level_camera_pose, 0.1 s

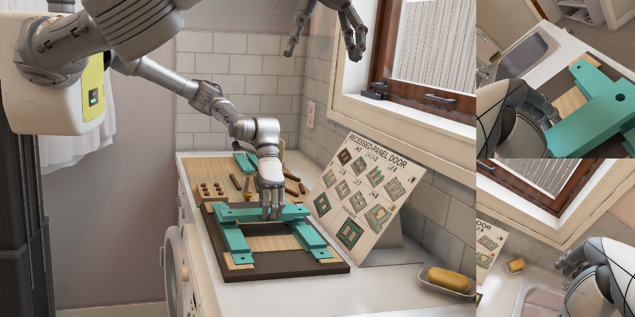R 156 33 840, 0 100 0, 100 0 -5, 104, tips 9 -10 133, 25 112 135, 7 113 135, -11 113 131. L 97 480 1127, 0 100 0, -21 0 98, 40, tips 14 -22 134, 25 -78 135, 7 -79 135, -11 -78 131. Base. Camera 560, 1 28 96, 100 -5 0
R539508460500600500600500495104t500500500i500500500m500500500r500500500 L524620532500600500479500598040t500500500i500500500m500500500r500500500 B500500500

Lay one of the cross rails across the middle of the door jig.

L525621532501600502479498598025t505457484i498524493m500513496r500507498
